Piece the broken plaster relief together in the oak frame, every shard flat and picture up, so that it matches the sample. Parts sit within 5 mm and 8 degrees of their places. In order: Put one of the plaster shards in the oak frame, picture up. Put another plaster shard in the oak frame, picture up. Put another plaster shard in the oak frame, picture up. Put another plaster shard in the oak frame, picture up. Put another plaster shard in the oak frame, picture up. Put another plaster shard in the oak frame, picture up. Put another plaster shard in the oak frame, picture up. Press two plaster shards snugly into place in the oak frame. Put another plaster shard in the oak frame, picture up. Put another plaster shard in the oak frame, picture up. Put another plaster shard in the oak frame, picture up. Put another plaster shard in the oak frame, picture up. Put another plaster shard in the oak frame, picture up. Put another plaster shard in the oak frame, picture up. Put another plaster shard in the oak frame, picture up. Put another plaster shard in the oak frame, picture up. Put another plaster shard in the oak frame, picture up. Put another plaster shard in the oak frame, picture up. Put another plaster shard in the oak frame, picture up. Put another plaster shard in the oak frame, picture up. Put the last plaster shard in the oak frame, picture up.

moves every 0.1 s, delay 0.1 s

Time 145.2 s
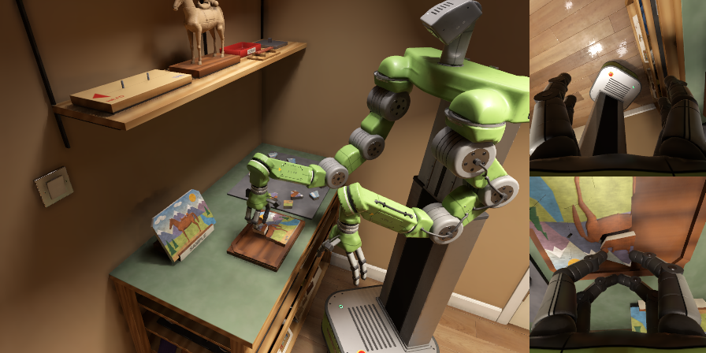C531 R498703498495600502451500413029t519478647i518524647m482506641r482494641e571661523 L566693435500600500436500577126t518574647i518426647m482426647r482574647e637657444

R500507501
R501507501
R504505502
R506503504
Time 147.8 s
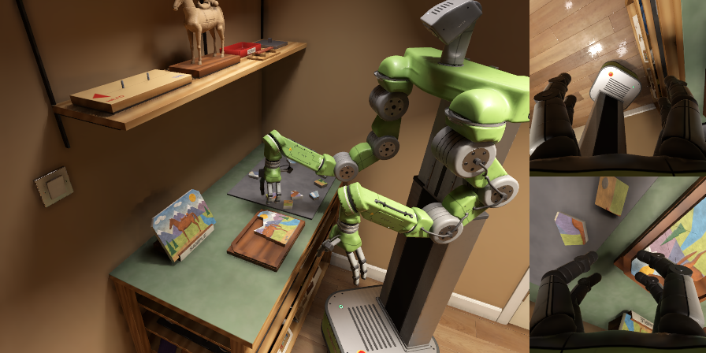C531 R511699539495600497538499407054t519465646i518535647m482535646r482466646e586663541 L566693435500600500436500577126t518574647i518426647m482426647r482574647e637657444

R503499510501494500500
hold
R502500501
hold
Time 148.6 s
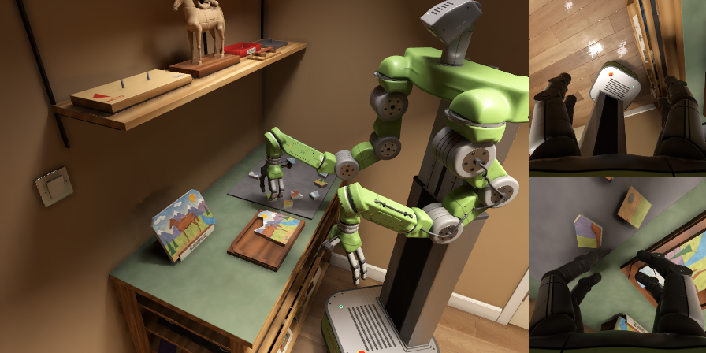C531 R512699542496600498545500411054t519465646i518535647m482535646r482466646e587662540 L566693435500600500436500577126t518574647i518426647m482426647r482574647e637657443

B501534499
B501545498
B501553498
B502558498
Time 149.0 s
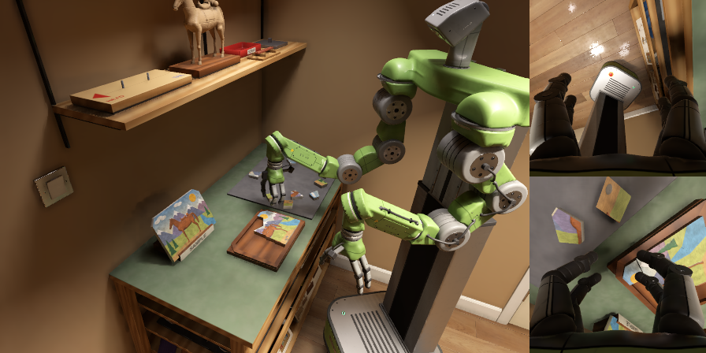C531 R514699528496600498545500411054t519465646i518535647m482535646r482466646e590662523 L567693420500600499436500577126t518574647i518426647m482426647r482574647e640657425

B502558498
B502554498
B501546498
B501535499
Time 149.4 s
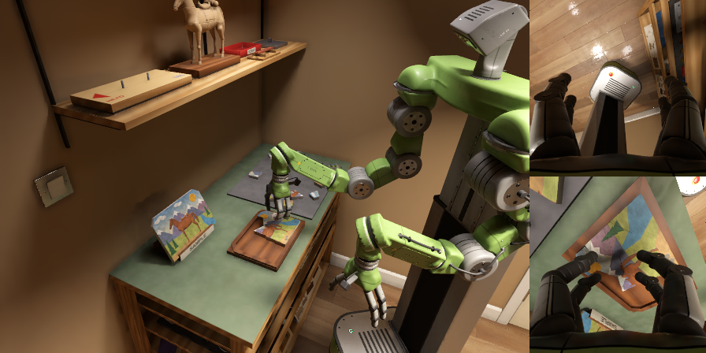C531 R518698504496600498545501410054t519465646i518535647m482535646r482466646e593662501 L571693396500600500437500578126t518574647i518426647m482426647r482574647e643657403

B500522499
B500509500
hold
hold
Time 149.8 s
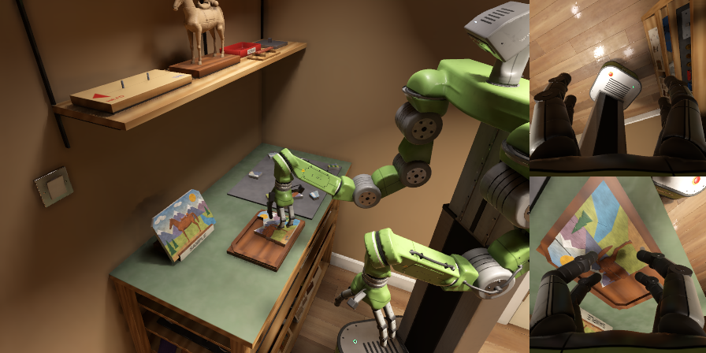C531 R520698496495600498544501410054t519465646i518535647m482535646r482466646e594662495 L572693388500600500437500578126t518574647i518426647m482426647r482574647e644657397

hold
hold
hold
hold
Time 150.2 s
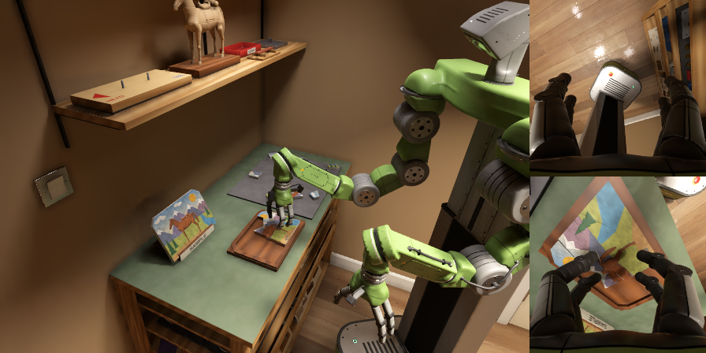C531 R519699497496600498544500410054t519465646i518535647m482535646r482466646e594662495 L572693390500600500437500578126t518574647i518426647m482426647r482574647e644657397

hold
hold
R501500502500499500500
R503500508500495500500
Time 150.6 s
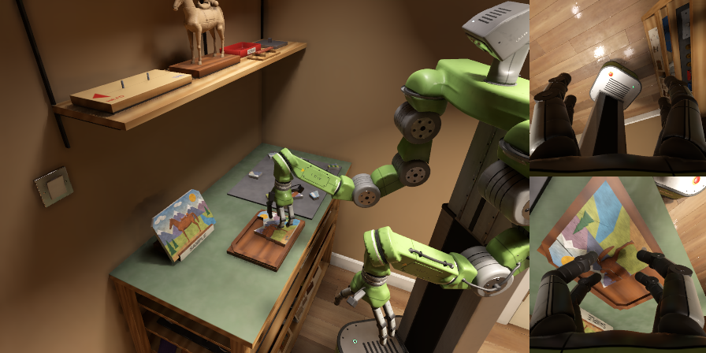C531 R519699497496600498545500410054t519465646i518535647m482535646r482466646e594662495 L572693389500600500437500578126t518574647i518426647m482426647r482574647e644657397

R506499517500489500500
R512500532500478500500
R516500547500468500500
R519501558500461500500
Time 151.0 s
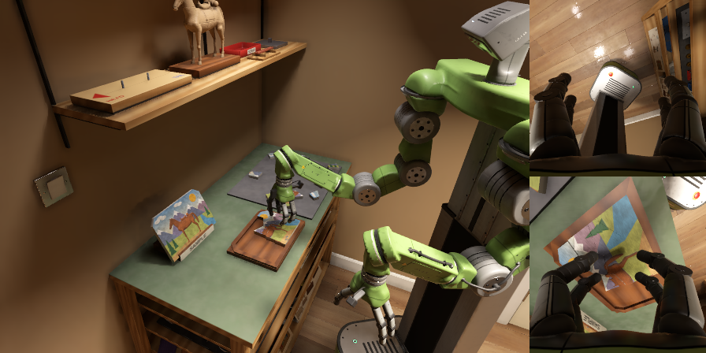C531 R523699507496600497565500424054t519465646i518535647m482535646r482466646e597661499 L572693389500600500437500578126t518574647i518426647m482426647r482574647e644657397

R519501562500459500500
R518503556500462500500
R515505547501468500500
R511510532501478500500
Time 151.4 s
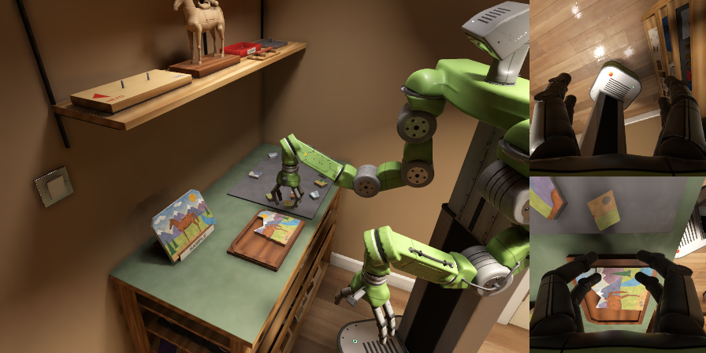C531 R530700532499600494595500470054t519465646i518535647m482535646r482466646e599656506 L572693389500600500437500578126t518574647i518426647m482426647r482574647e644657397

R507514518501487500500
R503512507501493500500
R502508503
R501504500
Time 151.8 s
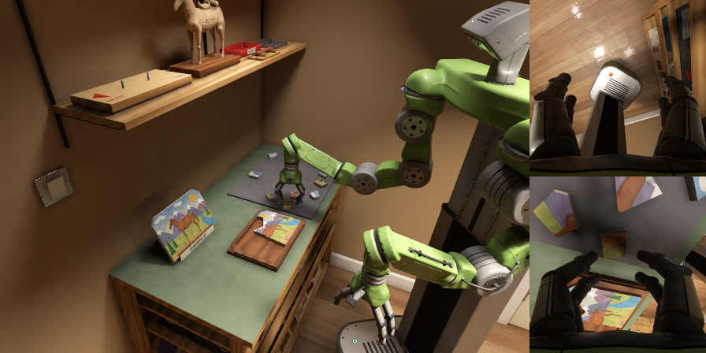C531 R532705539500600494599499488054t519465646i518535647m482535646r482466646e599658507 L572693389500600500437500578126t518574647i518426647m482426647r482574647e644657397

R501502499
R501501499
R501501500
hold
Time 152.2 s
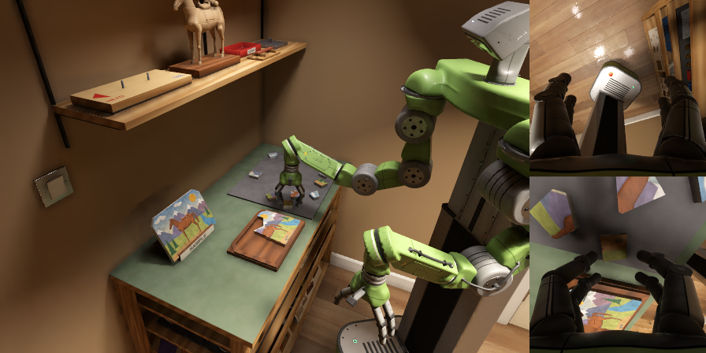C531 R532707539500600495599499488054t519465646i518535647m482535646r482466646e599658507 L572693389500600500437500578126t518574647i518426647m482426647r482574647e644657397

R501500499
hold
hold
R501499500
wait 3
R501499499
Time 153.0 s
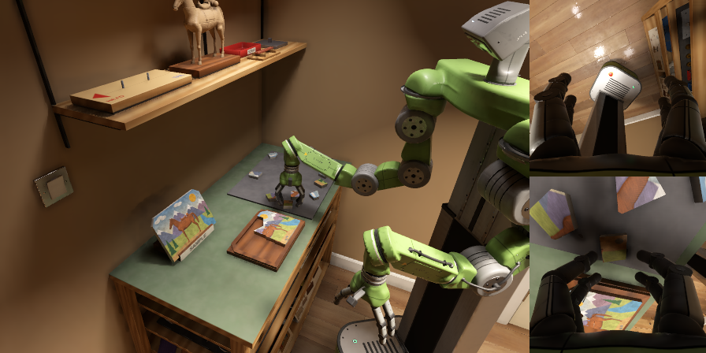C531 R532707539500600495599500487054t519465646i518535647m482535646r482466646e599658507 L572693389500600500437500578126t518574647i518426647m482426647r482574647e644657397

R501499498
hold
hold
hold
R499503502500499501500t500505500i500494500m500495500r500505500
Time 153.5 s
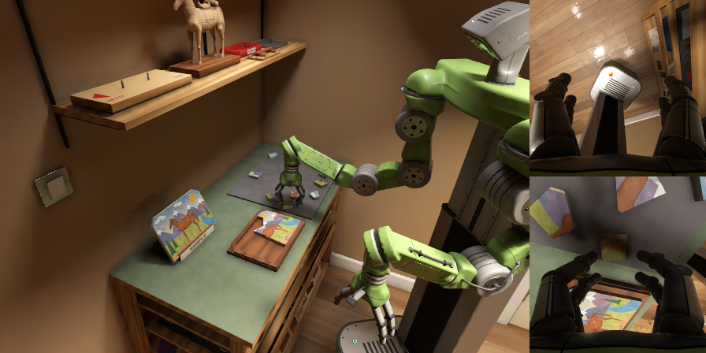C531 R532707539500600495599500487054t519465646i518535647m482535646r482466646e599658507 L572693389500600500437500578126t518574647i518426647m482426647r482574647e644657397

R498507504t500511500i500489500m500489500r500511500
R499508503500499500500t500512500i500488500m500488500r500512500
R500506501t500512500i500487500m500488500r500512500
R501503499t500512500i500487500m500488500r500511500
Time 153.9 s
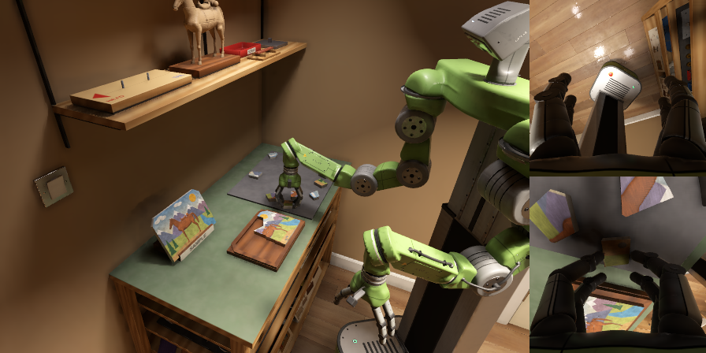C531 R531710540500600495599500489030t519477646i518523647m482523646r482477646e599659508 L572693389500600500437500578126t518574647i518426647m482426647r482574647e644657397

Rt500502500i500496499m500497500r500503500
Rt500507498i500488496m500491497r500509497
Rt500508497i500486495m500491497r500509497
Rt500509497i500487496m500490497r500510497
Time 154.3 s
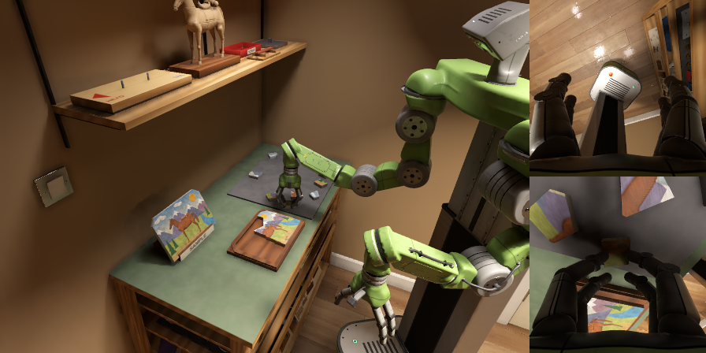C531 R531710540499600495599500489023t519480646i518519646m482514645r482486645e599659507 L572693389500600500437500578126t518574647i518426647m482426647r482574647e644657397

Rt500510497i500485496m500492498r500508498
Rt500511497i500484495m500494498r500506498
Rt500512496i500483494m500495498r500505498
R501500499i500481493m500495498r500505498
R501494499t500514495i500480492m500495497r500505497
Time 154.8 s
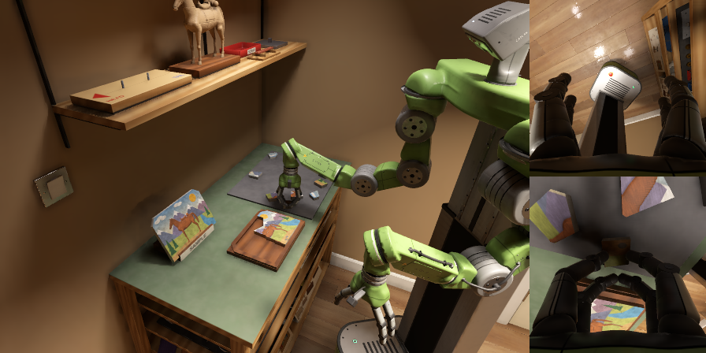C531 R531710540499600495599500489023t519481647i518519647m482507643r482493643e599659507 L572693389500600500437500578126t518574647i518426647m482426647r482574647e644657397

R501486497500502500500i500479492m500494497r500506497
R498476489500510500500t500515494i500477491m500493497r500507497
R495471478500519500500t500516493i500476490m500492496r500508496
R491479467500529500500t500517493i500475489m500491495r500509495
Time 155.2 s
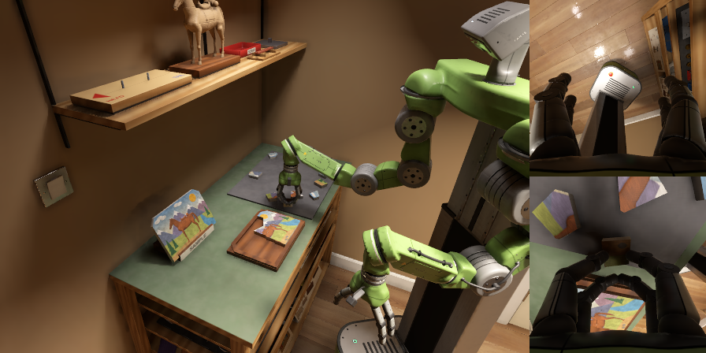C531 R530703537499600495598500479023t519481647i518519647m482506642r482494642e599657506 L572693389500600500437500578126t518574647i518426647m482426647r482574647e644657397

R489491459499536500500t500518493i500474488m500490495r500510495
R488498455499538500500t500519492i500472487m500489494r500511494
R488499455500539500500
R488500456500539500500
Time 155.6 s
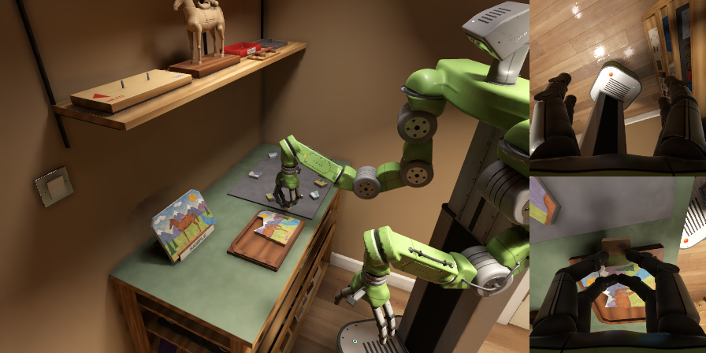C531 R525699519496600496575500433022t519481647i518519647m482506642r482494642e598661501 L572693389500600500437500578126t518574647i518426647m482426647r482574647e644657397

R489499456499539500500
R489499456499539501500
R488499456499539501500
R488499456499539500500
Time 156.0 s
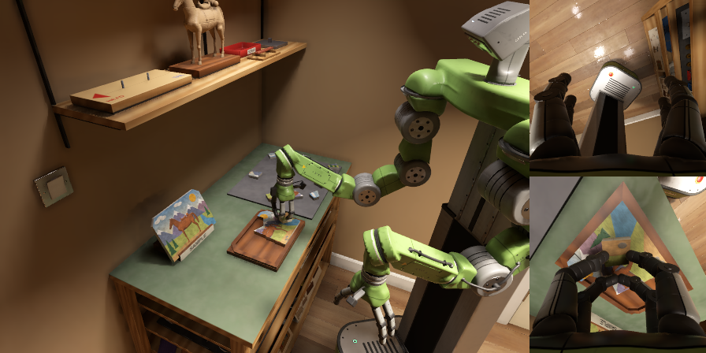C531 R520699500495600499526501403022t519481647i518519647m482506642r482494642e595664495 L572693389500600500437500578126t518574647i518426647m482426647r482574647e644657397

R489499457499538500500
R490499461499534500500
R492499467500529500500
R494500475500523500500
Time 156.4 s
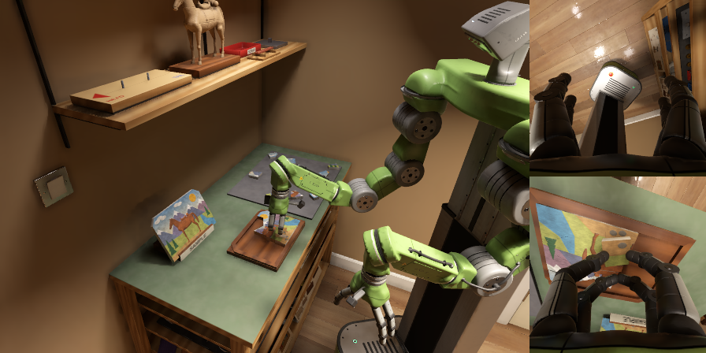C531 R515699483495600502474500404022t519481647i518519647m482506642r482494642e589665489 L572693389500600500437500578126t518574647i518426647m482426647r482574647e644657397

R496501482499517501500
R498502490499510501500
R499502495499505500500
R500502498
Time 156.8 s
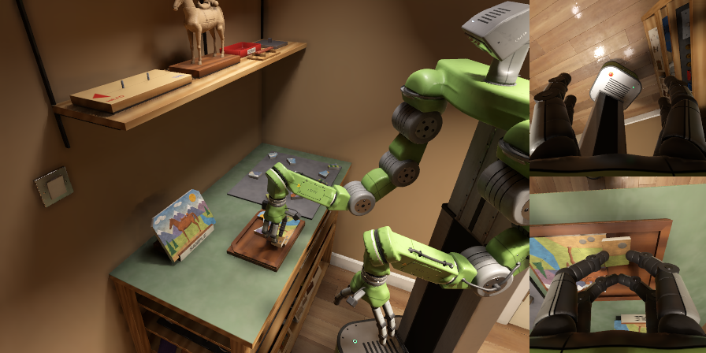C531 R514700476495600503453500412022t519481647i518519647m482506642r482494642e587666487 L572693389500600500437500578126t518574647i518426647m482426647r482574647e644657397

R501503500
R501503500
hold
R501500500
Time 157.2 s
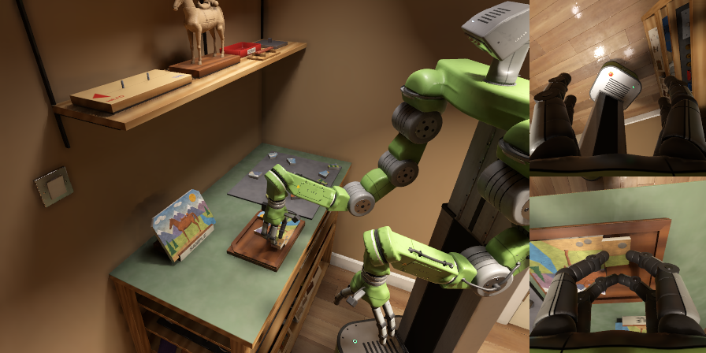C531 R513702476496600502452500412022t519481647i518519647m482506642r482494642e587666487 L572693389500600500437500578126t518574647i518426647m482426647r482574647e644657397

hold
R501500501
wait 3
R500500500
R499501499501500501500
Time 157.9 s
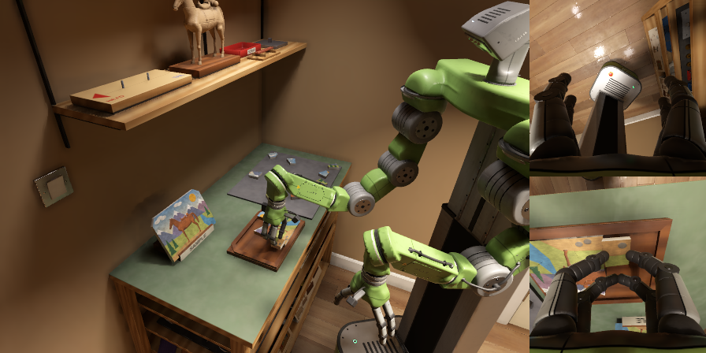C531 R513702476496600502452500412022t519481647i518519647m482506642r482494642e587666487 L572693389500600500437500578126t518574647i518426647m482426647r482574647e644657397

R500504499
R501507500
R501508500
R501507501
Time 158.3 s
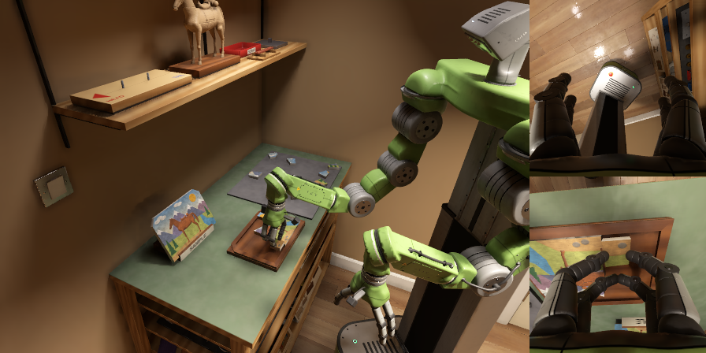C531 R513704476495600503452500412022t519481647i518519647m482506642r482494642e588668487 L572693389500600500437500578126t518574647i518426647m482426647r482574647e644657397

R503505501
R505503502
R504502502
R503501502
